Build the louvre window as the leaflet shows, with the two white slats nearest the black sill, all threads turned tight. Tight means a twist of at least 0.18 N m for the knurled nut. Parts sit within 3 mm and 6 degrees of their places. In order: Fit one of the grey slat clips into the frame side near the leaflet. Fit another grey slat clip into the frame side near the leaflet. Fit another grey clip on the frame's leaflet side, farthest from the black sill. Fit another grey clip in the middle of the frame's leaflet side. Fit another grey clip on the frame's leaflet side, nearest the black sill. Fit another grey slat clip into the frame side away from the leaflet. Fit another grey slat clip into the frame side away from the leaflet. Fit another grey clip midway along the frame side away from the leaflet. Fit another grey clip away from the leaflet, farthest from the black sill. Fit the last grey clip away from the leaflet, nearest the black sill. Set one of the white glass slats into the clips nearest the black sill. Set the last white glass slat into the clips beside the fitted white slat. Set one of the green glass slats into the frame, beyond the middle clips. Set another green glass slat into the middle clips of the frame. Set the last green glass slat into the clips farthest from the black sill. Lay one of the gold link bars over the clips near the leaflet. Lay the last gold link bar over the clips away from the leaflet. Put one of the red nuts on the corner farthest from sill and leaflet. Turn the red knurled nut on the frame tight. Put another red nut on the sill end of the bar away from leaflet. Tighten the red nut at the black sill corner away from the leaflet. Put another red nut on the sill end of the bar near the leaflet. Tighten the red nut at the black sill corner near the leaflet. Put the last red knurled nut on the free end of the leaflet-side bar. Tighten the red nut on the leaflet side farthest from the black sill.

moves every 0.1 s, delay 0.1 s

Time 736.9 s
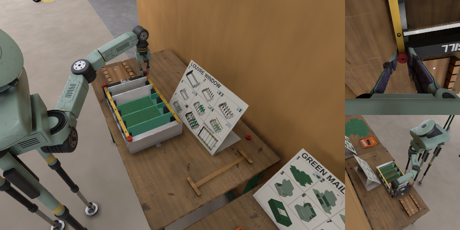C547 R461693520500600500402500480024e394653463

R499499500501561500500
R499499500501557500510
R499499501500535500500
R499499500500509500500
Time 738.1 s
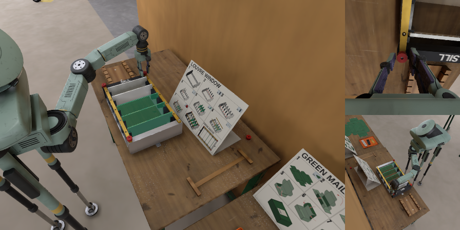C547 R460692520500600500422500437034e394652462

R500500500500440500500
R500500500500440500500e500501500
R500500500500439500500
R500500500500439500500
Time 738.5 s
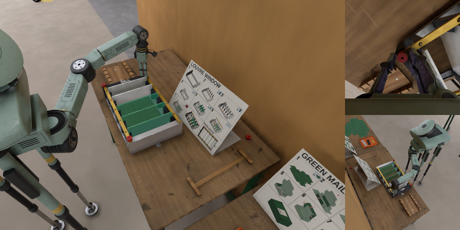C547 R460692520500600500498500400034e394652462

R500500500500438500500
R500500500500439500500
R500500500500440500500
R500500500500440500500
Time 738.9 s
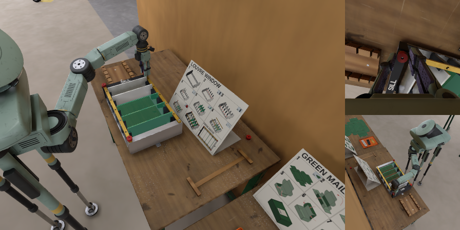C547 R460692520500600500577500436034e394651462

R500500500500440500500
R500500500500440500500
R499500500500440500500
R499500500500439500500
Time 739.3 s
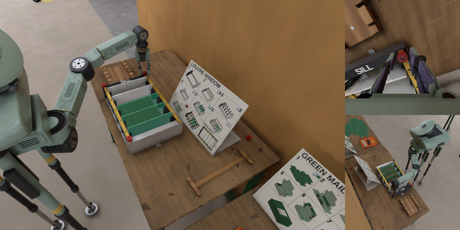C547 R461692520500600500598500518034e394649462

R500500500500438500500
R500499500500438500500
R500500500500438500500
R500500500500440500500
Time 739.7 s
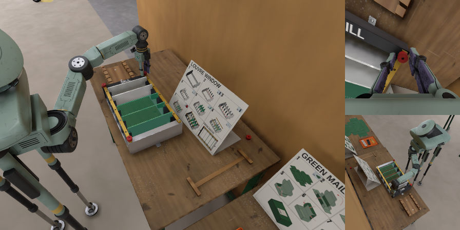C547 R460692520500600500547500588034e393647461

R500500500500440500500
R500499500500444500466
R500500500500464500500
hold
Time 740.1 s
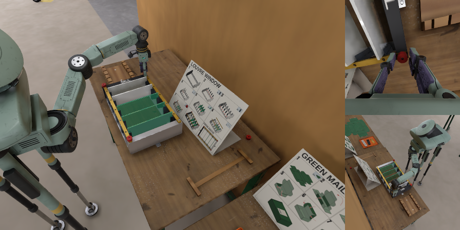C547 R460692520500600501468499595031e394645460

hold
hold
hold
R500500500500500500500
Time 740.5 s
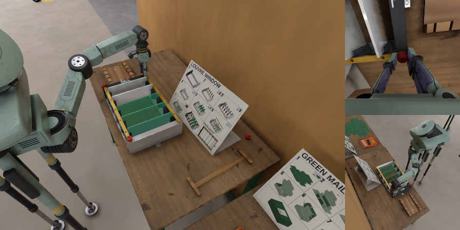C547 R460692520500600500464499593024e394645460

hold
hold
R500500500500525500500
R500500500500549500500
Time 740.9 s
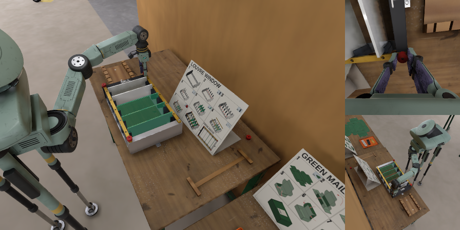C547 R460692520500600500467499595024e394645460

R500500500500559500500
R500500500500561500500
R500500500500560500500
R500500500500561500500
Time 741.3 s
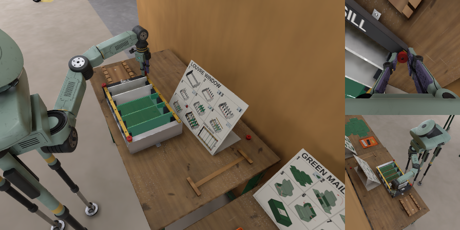C547 R460692520500600500550500587024e394647461

R500500499500561500500
R500500499500561500500
R500500499500562500500
R500500499499561500500
